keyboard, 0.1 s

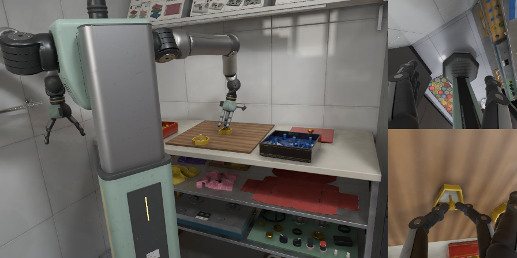R 156 435 1590, -23 97 -6, -28 -12 -95, 11, tips 0 -16 145, 23 103 129, 0 13 147, -23 98 133. L -593 329 1201, 0 100 0, 87 0 50, 126, tips 0 76 145, 23 -74 147, 0 -74 147, -23 -74 147. Base. Camera 495, -2 27 96, 100 7 0

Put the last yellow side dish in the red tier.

R> x11 thumb 0 3 -1 index 0 -4 3 middle 0 -4 -2 ring 0 -1 3
